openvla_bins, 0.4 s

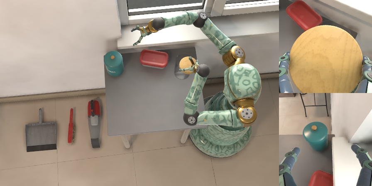R -33 -303 1777, -76 32 57, -14 -93 34, 75, tips 0 -43 96, 0 43 97. L 266 -151 1774, -29 -24 93, 87 -48 14, 83, tips 0 56 93, 0 -52 95. Camera 1839, -3 -34 -94

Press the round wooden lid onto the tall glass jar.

128 128 128 128 128 128 230 128 128 128 128 128 128 117 99 151 128 127 127 250 128 128 128 128 128 128
